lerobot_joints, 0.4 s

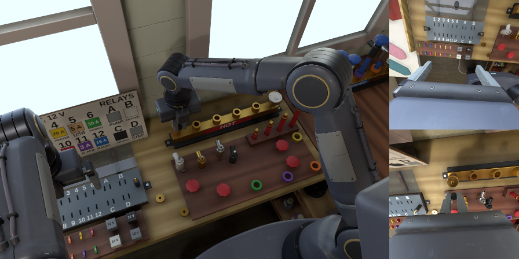R joints -31 54 1 72 -19 67 42, 505 57 125, -1 0 -100, 0 -100 0, 14. L joints 1 -5 -8 102 -21 80 -6, 337 350 278, 0 0 -100, 0 -100 0, 110. Torso joints 496. Base. Camera 38 193 884, 49 -19 -85, -35 -94 1
{"right_j1.pos": -31.5, "right_j2.pos": 53.9, "right_j3.pos": 1.2, "right_j4.pos": 72.0, "right_j5.pos": -19.0, "right_j6.pos": 66.6, "right_j7.pos": 42.1, "right_grip.pos": 12, "left_j1.pos": 0.8, "left_j2.pos": -5.2, "left_j3.pos": -8.4, "left_j4.pos": 102.2, "left_j5.pos": -20.9, "left_j6.pos": 80.2, "left_j7.pos": -6.1, "left_grip.pos": 100, "t1.pos": 495.5, "forward.pos": 0.0, "left.pos": 0.0, "turn_left.pos": 0.0}

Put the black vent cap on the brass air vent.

{"right_j1.pos": -30.1, "right_j2.pos": 57.7, "right_j3.pos": 1.0, "right_j4.pos": 64.1, "right_j5.pos": -19.0, "right_j6.pos": 70.0, "right_j7.pos": 39.4, "right_grip.pos": 6, "left_j1.pos": 0.9, "left_j2.pos": -5.2, "left_j3.pos": -8.4, "left_j4.pos": 102.3, "left_j5.pos": -20.9, "left_j6.pos": 80.2, "left_j7.pos": -6.2, "left_grip.pos": 100, "t1.pos": 495.6, "forward.pos": -0.2, "left.pos": 0.1, "turn_left.pos": 0.0}
